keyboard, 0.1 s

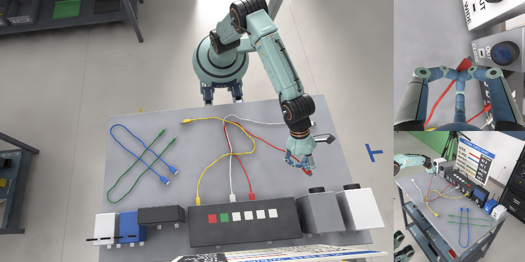R 324 874 219, 25 82 -52, -64 -26 -72, 2, tips 0 -10 132, 6 3 129, -8 7 132. Base. Camera 948, -6 92 39, 100 7 0

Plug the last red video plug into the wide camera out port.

> d22 e3 x2
